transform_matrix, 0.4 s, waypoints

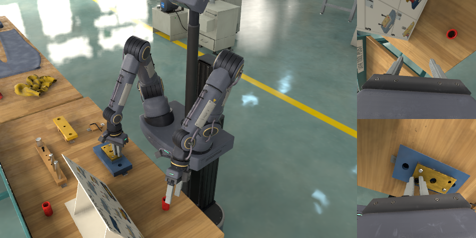R 364 -88 70, 0 0 -100, 39 -92 0, 12. L 398 364 181, 38 18 -91, -84 -33 -42, 70. Base. Camera 911 948 1087, -55 -60 -58, -75 66 2
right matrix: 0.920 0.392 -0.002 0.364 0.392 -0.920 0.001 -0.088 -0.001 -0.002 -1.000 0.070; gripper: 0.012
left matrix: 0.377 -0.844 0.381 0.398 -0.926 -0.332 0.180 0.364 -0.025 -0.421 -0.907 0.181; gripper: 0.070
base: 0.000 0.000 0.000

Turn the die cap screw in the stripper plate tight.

right matrix: 0.926 0.378 -0.001 0.364 0.378 -0.926 0.001 -0.088 -0.001 -0.001 -1.000 0.070; gripper: 0.027
left matrix: 0.382 -0.843 0.379 0.398 -0.924 -0.336 0.182 0.363 -0.026 -0.420 -0.907 0.181
